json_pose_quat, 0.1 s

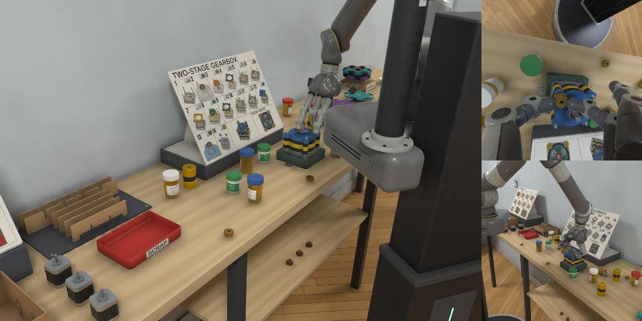R 542 -44 117, -13 17 -98, -60 77 21, 17, tips 0 -22 158, 30 95 176, 0 19 160, -30 96 176. Base. Camera -662 644 647, 85 -29 -44, -32 -95 1
{"arm": {"position": [0.542, -0.044, 0.117], "rotation": [0.032, 0.321, -0.941, -0.102], "gripper": 0.017, "thumb": [0.000, -0.022, 0.158], "index": [0.030, 0.095, 0.176], "middle": [0.000, 0.019, 0.160], "ring": [-0.030, 0.096, 0.176]}, "base": [0.000, 0.000, 0.000]}

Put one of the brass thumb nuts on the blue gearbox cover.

{"arm": {"position": [0.542, -0.044, 0.112], "gripper": 0.002, "thumb": [0.000, -0.017, 0.156], "middle": [0.000, 0.010, 0.155]}}
